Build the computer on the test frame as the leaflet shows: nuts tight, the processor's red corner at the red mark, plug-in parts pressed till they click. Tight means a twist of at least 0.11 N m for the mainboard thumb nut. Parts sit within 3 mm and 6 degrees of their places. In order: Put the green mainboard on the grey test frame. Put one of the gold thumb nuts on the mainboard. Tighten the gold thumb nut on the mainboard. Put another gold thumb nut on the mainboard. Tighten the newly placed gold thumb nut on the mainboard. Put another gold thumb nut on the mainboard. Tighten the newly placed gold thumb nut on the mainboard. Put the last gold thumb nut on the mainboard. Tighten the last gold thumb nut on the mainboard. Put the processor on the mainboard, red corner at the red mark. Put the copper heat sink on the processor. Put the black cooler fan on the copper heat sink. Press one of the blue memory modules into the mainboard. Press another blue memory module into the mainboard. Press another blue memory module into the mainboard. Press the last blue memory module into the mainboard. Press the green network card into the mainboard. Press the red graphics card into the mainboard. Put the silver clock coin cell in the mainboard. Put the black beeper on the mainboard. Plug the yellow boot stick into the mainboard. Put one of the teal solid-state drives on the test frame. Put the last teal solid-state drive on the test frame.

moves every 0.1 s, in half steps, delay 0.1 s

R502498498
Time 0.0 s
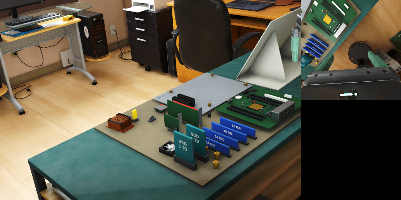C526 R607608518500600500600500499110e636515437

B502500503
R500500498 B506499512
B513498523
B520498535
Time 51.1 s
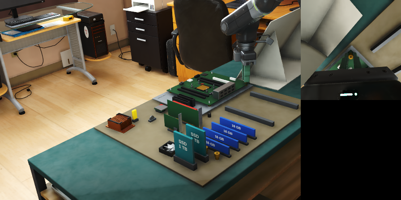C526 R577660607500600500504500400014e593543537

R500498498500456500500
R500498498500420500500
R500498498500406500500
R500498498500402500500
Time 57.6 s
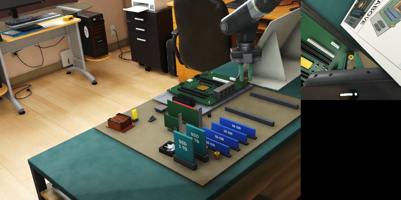C526 R577659607500600500600500497021e593543537

R501498496500504500500
R501498496500530500500
R500498498500560500500
R500498498500574500500
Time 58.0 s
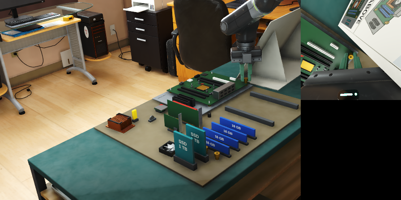C526 R577659607500600500598500482015e593543537

R498498498500572500500
R498498498500544500500
R498498498502516500500
hold
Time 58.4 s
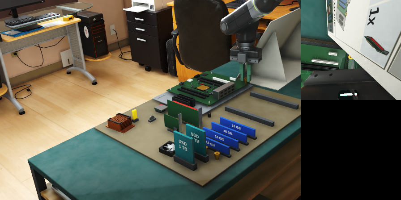C526 R577659607500600500583499444014e593543537

hold
R498498498500528502500
R498498498500556502500
R500498498500566500500
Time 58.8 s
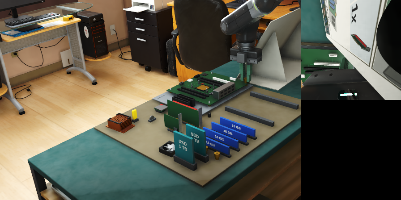C526 R577659607500600500573500432014e593543537

R500498498500564500500
R500498498500540500500
R500498498500516500500
hold
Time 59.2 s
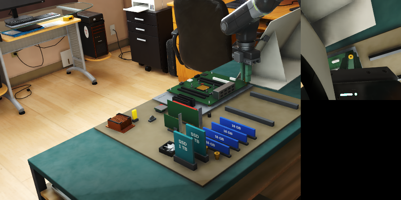C526 R577659607500600500545500411014e593543537

hold
R500498498500500500510
R500498498500500500507
hold
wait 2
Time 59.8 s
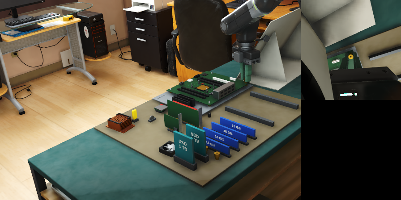C526 R577659607500600499544500410021e593543537

hold
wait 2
R500500498500460500500
R500500498502420500500
R500498498502406500500
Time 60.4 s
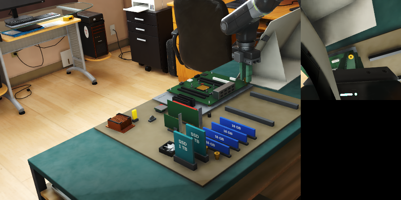C526 R577659607500600499554499416021e593543537

R500496498500404500500
R500498498500404500500
R500500498500410500500
R500498498500444500500
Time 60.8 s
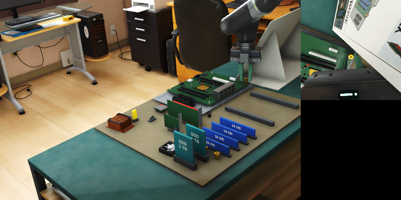C526 R577659607500600500596500473021e593543537

hold
R500498498500498500500
R500498498500500500479
hold
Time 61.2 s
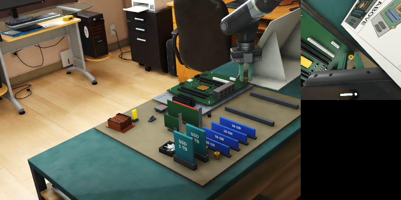C526 R577659608500600500600500498021e593543537

hold
hold
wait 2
R499498496500520500500
R499498496500536500500
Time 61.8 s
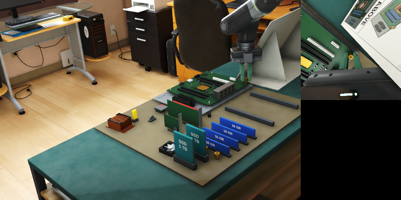C526 R577659608500600500600500498015e593543537

R498500498500526500500
hold
hold
R500500498500530500500
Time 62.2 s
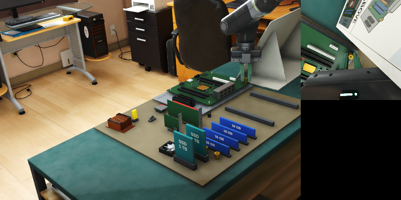C526 R577659607500600499598500481014e593543537

R500498498500558500500
R500498498502568500500
R498498498502566500500
R498498498500542500500
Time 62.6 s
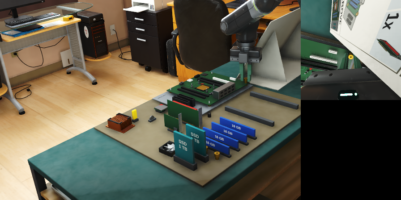C526 R577659607500600500586500449015e593543537

hold
hold
R500498498500500500510
R500498498500500500507
hold
